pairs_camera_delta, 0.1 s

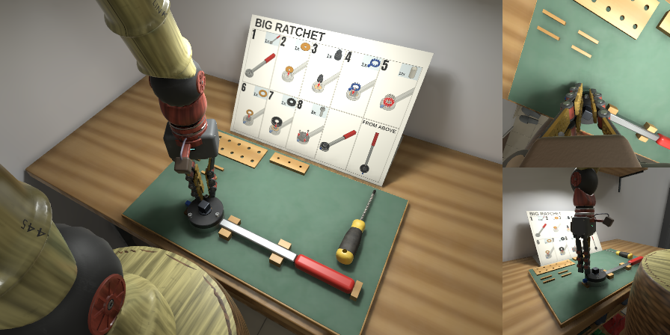R -99 47 751, 6 66 74, 100 -3 -5, 14. Camera 654, -6 -66 -75

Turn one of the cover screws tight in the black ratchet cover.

position x=-2 y=+0 z=+0 rotation rx=-1.2 ry=-12.5 rz=-14.3 grip=-14
